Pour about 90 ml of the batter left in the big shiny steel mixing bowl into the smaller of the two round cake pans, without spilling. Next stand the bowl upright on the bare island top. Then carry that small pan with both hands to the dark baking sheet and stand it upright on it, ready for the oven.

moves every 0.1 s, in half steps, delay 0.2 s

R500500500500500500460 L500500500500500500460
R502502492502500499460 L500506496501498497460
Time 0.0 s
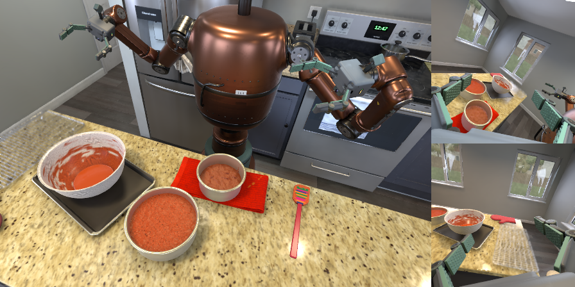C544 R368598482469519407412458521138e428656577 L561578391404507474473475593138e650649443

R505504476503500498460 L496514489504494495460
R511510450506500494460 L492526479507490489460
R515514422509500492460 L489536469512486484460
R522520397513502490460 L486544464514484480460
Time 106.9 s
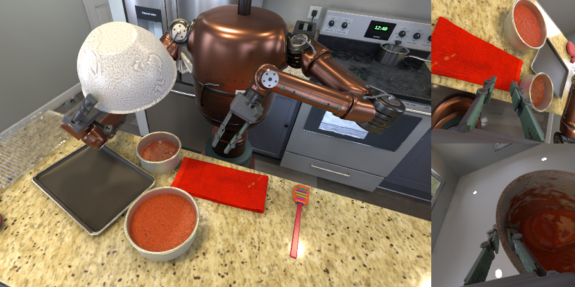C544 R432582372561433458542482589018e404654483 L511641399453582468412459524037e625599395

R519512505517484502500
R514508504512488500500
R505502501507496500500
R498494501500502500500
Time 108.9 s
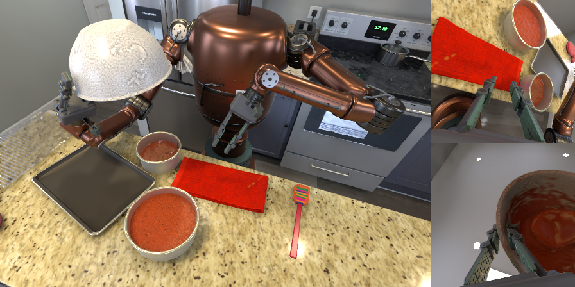C544 R418570377541416464575509566018e419662476 L511641399453582468412459524037e625599395

R498492504500504496500
R503498498504498495500
R510504494510492497500
R516510488515486498500
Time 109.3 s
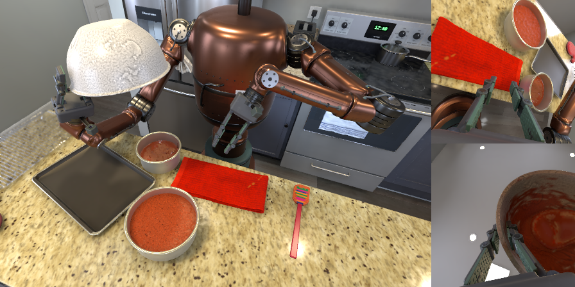C544 R416569378538414466579511561018e420662475 L511641399453582468412459524037e625599395

R522514485521480500500
R528518484524474502500
R534524483529470502500
R538528483532466503500
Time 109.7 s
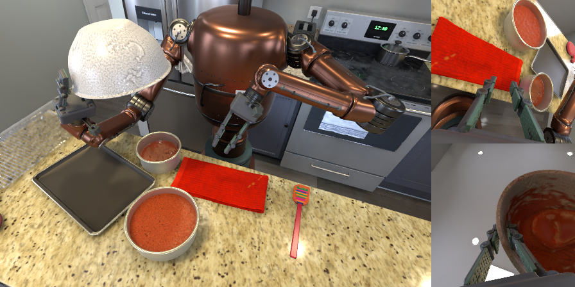C544 R419571376541417463573507568018e417661477 L511641399453582468412459524037e625599395

R542532485534464503500
R544532488534464503500
R542534492537464504500e456474520
R542534497534464503500
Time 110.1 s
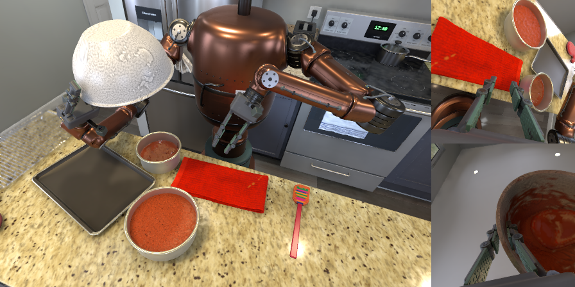C544 R425576373551424460559496581018e410658480 L511641399453582468412459524037e625599395

R539532500533466504500
R538528501530468504500
R532522503527474503500
R526518506522478501500
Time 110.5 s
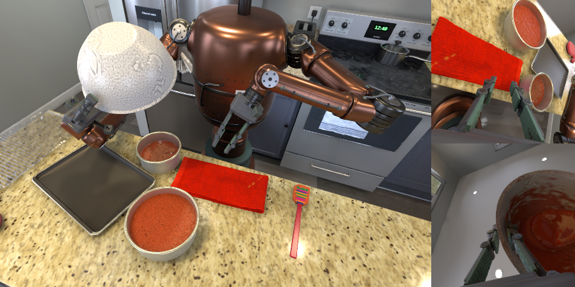C544 R432582373561433458542482589018e404654483 L511641399453582468412459524037e625599395

R519514505517484502500
R514508504512488500500
R505500501507496500500
R500494500502502499500
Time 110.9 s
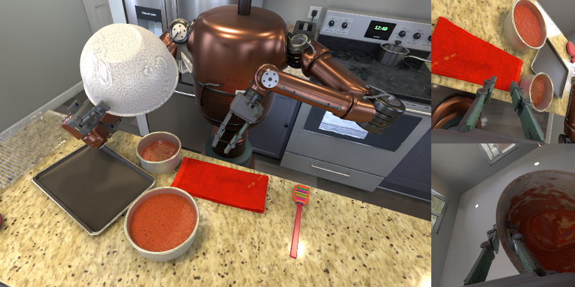C544 R435585373567438459531473591018e401651484 L511641399453582468412459524037e625599395

R492488498495510499500
R485482497489514497500
R476476495484520496500
R470472496481526495500
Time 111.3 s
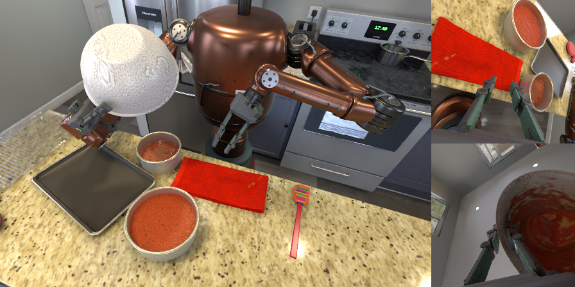C544 R435585373567438459532474591018e401651484 L511641399453582468412459524037e625599395

R467468498478530494500
R462464501475534493500
R459462505473536493500
R458460508470538492500
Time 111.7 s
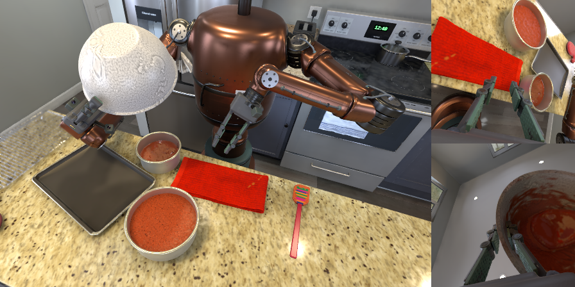C544 R431581372561433458543483589018e405654483 L511641399453582468412459524037e625599395

R458462511470536492500
R460462514472536491500
R463466516474534492500
R467470519477532492500
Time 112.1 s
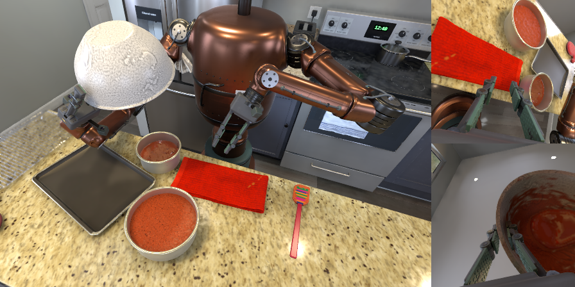C544 R424575374550423460562499578018e413659479 L511641399453582468412459524037e625599395

R472474519480526493500
R477478516483522494500
R484482512488516495500
R491488508493510495500
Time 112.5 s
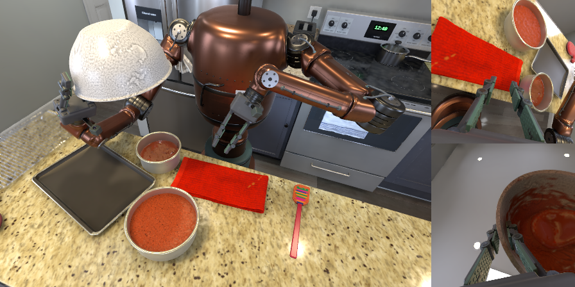C544 R418571376542417463574508567018e418662477 L511641399453582468412459524037e625599395

hold
R499494503500502496500
hold
hold
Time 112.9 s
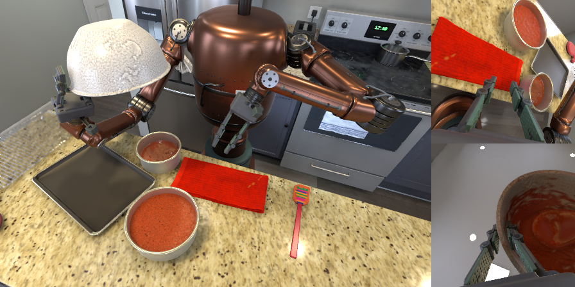C544 R416569378538414466579511561018e420662475 L511641399453582468412459524037e625599395

hold
hold
hold
hold
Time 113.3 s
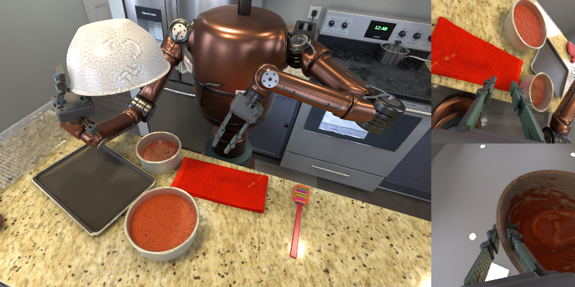C544 R416569378538414466579511560018e421663475 L511641399453582468412459524037e625599395

hold
hold
hold
R499498498501500502500
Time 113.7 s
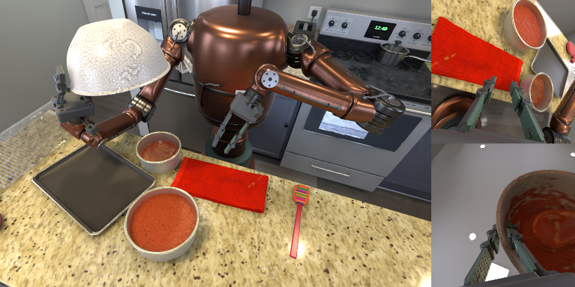C544 R416569378538414466579511560018e421663475 L511641399453582468412459524037e625599395

R496500498501500509500
R495504496498500520500
R493506495495500528500
R493508495494502534500
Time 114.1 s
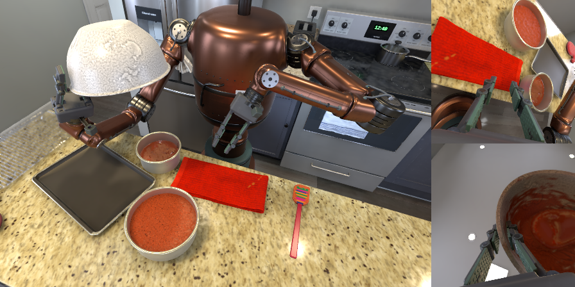C544 R416569378540414467579514560018e420662474 L511641399453582468412459524037e625599395

R494506497493502536500
R498506501492502539500
R503504505491504540500
R510502510488504539500
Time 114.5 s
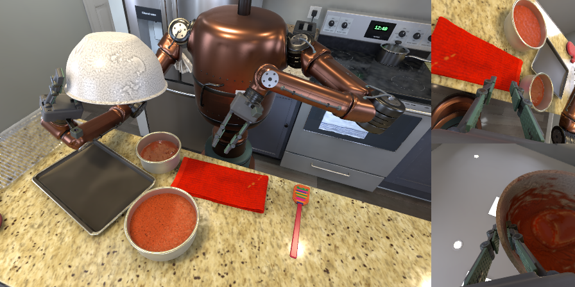C544 R415571377558424472574535558018e408650471 L511641399453582468412459524037e625599395

R516502516488504539500
R525498523485504538500
R529496530484506537500
R536494535482506536500
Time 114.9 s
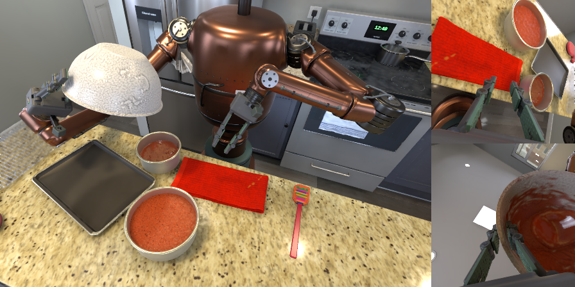C544 R416572379575438477563557553018e401641470 L511641399453582468412459524037e625599395

R541494539481506534500
R548490544479506535500
R552488546478506534500
R551488549478506534500e480488521
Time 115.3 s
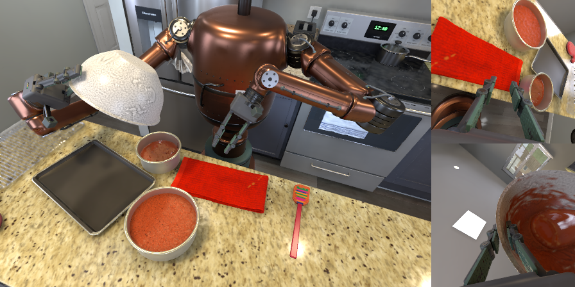C544 R422571384587454480550576543018e396636472 L511641399453582468412459524037e625599395

R548490546480506530500
R540492537483504523500
R529492527488504516500
R515496514
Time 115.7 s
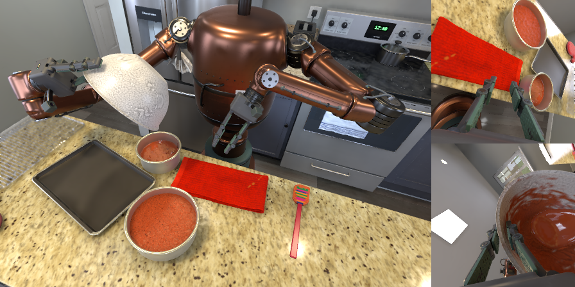C544 R430570392594470481534589530018e393634476 L511641399453582468412459524037e625599395

R502498503500500500500
R490504494505500493500
R482508489508500486500
R475512484511500482500
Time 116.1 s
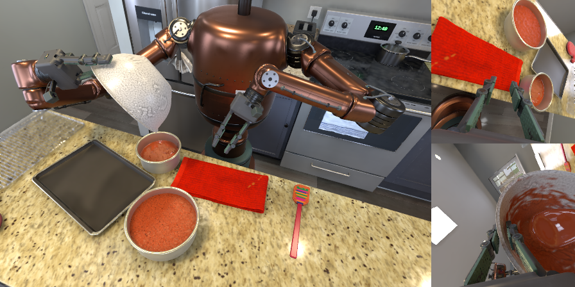C544 R433570394595475481529592526018e392633477 L511641399453582468412459524037e625599395

R468516481513500479500
R464520477515500478500
R460526475516500475500
R457530474516500475500
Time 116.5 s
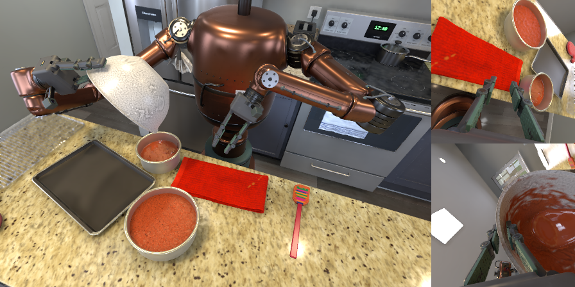C544 R429572392593469480535589529018e393635477 L511641399453582468412459524037e625599395

R457534474516500472500
R460534475516502472500
R463536475517502474500
R466534478516502475500
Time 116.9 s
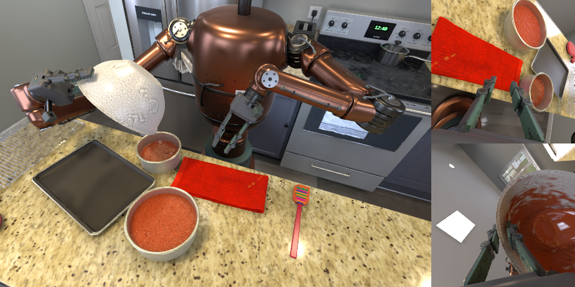C544 R421578387588458477548580537018e396640476 L511641399453582468412459524037e625599395

R470532480515500478500
R475528484513500479500
R480524489512500481500
R486518492510500485500
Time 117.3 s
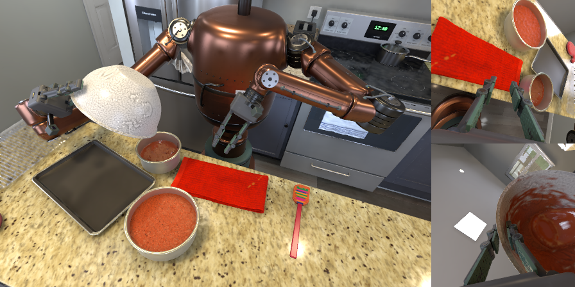C544 R416583384583450474556571542018e399643476 L511641399453582468412459524037e625599395

R490510494
R498500497
R503494501502500499500
R510484506499500503500
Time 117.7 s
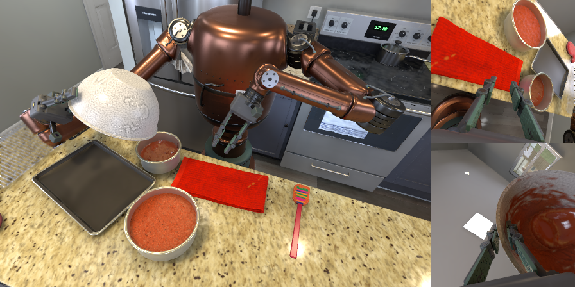C544 R413587382579445471561565545018e400645476 L511641399453582468412459524037e625599395

R515478510497500506500
R521470513492500509500
R526466517491500512500
R533462520488500516500
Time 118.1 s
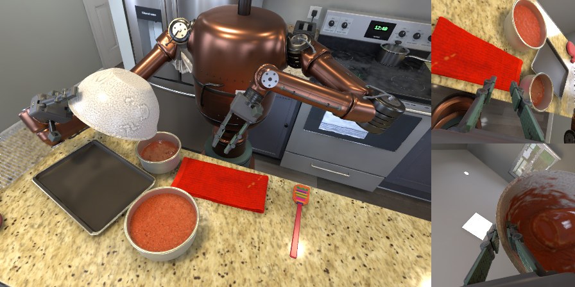C544 R414585383581448472559568544018e399644476 L511641399453582468412459524037e625599395

R536460523489500518500
R540460525489500520500
R541460527487500521500
R544462528487498521500
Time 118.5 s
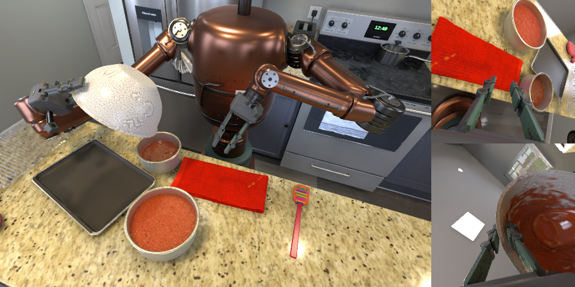C544 R419579386586455476551577538018e396640477 L511641399453582468412459524037e625599395

R544464528486498520500
R543468526488498519500
R539472524489500518500
R534476522492500514500
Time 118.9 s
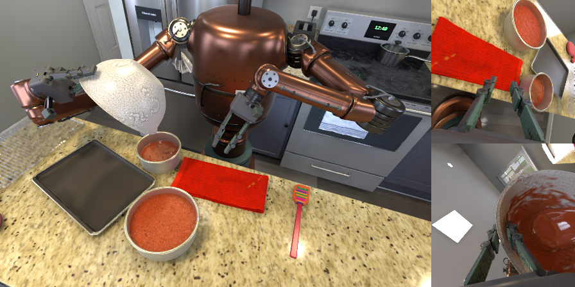C544 R426574391592465480540586532018e393636477 L511641399453582468412459524037e625599395

R529482518493500511500
R522486515495500507500
R515490510
hold
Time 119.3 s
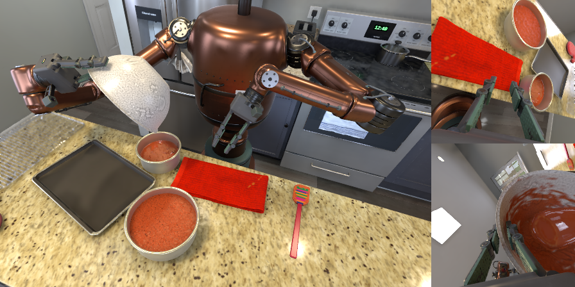C544 R432570394594473481531591526018e392634478 L511641399453582468412459524037e625599395

R504496502502500499500
hold
hold
hold
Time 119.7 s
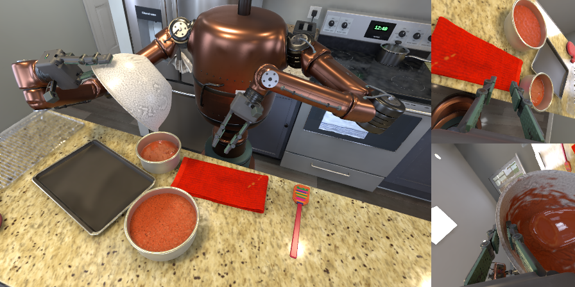C544 R433569395595475481529592525018e391633478 L511641399453582468412459524037e625599395

R501496502501500497500
hold
hold
R497500499502500496500
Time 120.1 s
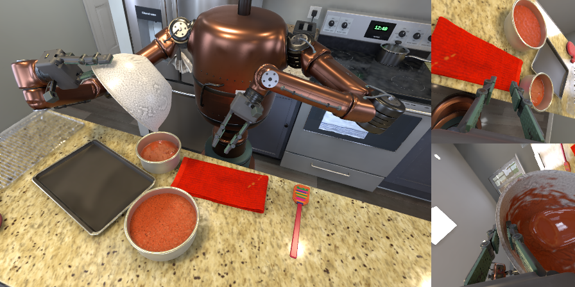C544 R433569395595475481529592525018e391633478 L511641399453582468412459524037e625599395

R494502497503500494500
R486506492506500490500
R479510487508500486500
R471514482511500482500
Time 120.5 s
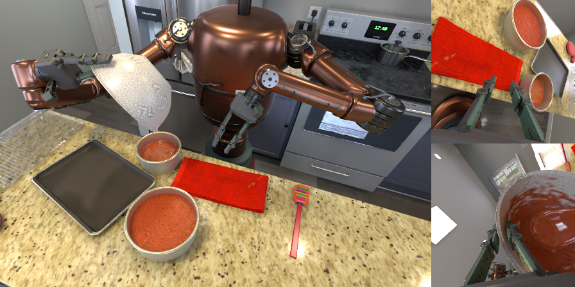C544 R433570395595475481529592525018e391633478 L511641399453582468412459524037e625599395

R467518480513500479500
R461524476516500475500
R459528473517500474500e521528492
R456534472519500473500e522530494
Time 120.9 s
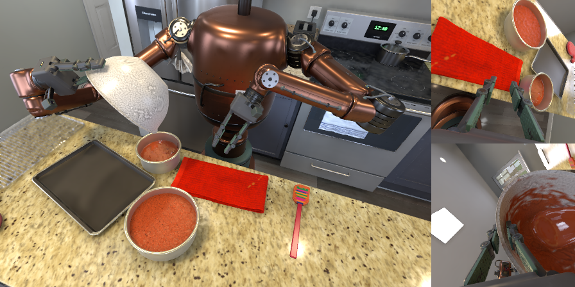C544 R428572392593469480536589529018e393635477 L511641399453582468412459524037e625599395

R456536472518502471500e520532495
R457540474518502471500e521534497
R460538475518502471500
R464538477516500472500
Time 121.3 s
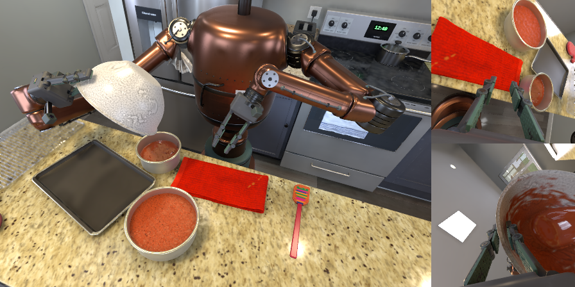C544 R420578387587457477549579537018e397641476 L511641399453582468412459524037e625599395

R467536480517500474500
R474534483515500478500
R478530485514500480500
R484522488510500485500
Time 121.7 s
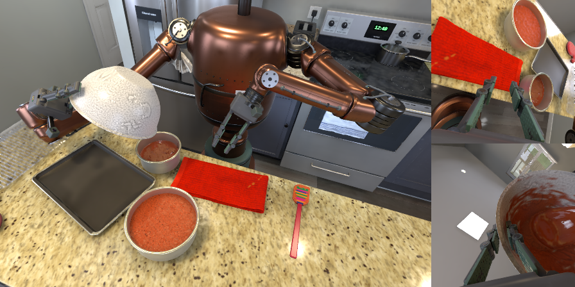C544 R414585383580447473559568544018e400645476 L511641399453582468412459524037e625599395

R489516493506500487500
R496504498
R501496502502500496500
R507486505501500502500
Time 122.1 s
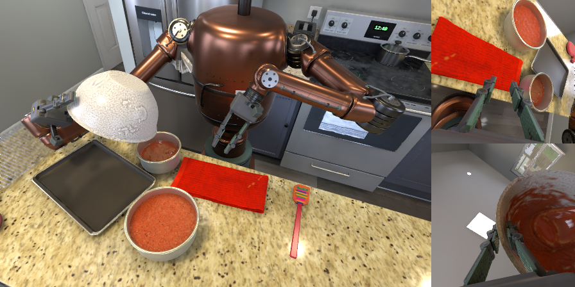C544 R411589381577443470564561547018e402647476 L511641399453582468412459524037e625599395

R514478508497500506500
R520470511494500510500
R525464516491500512500
R531460517490500515500
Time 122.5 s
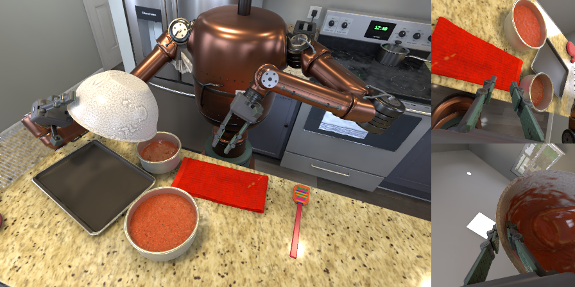C544 R412588382578445471562564546018e400645476 L511641399453582468412459524037e625599395

R534458522489500518500
R537456525489500520500
R540458525487500521500
R543458526487500521500
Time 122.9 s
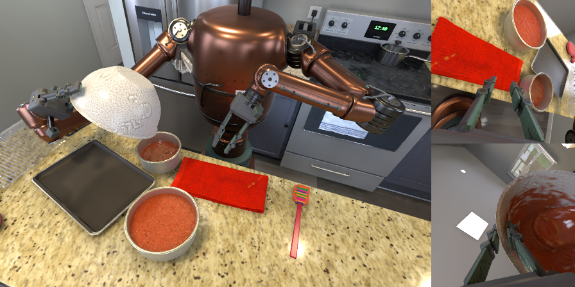C544 R417582385584452475555573541018e398642476 L511641399453582468412459524037e625599395

R543462526488500519500
R540466525489500518500
R537470525489498518500
R534474522490498515500
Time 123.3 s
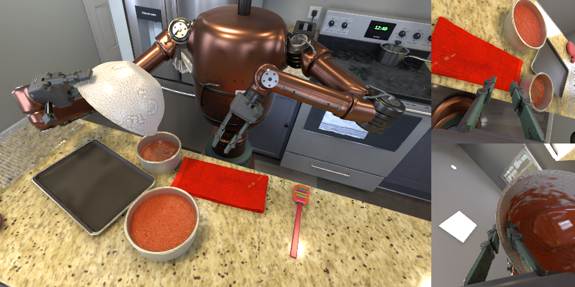C544 R424575389590462478544583534018e395638477 L511641399453582468412459524037e625599395

R529478518493498511500
R523484512495500507500
R515488510498500504500
R507494505
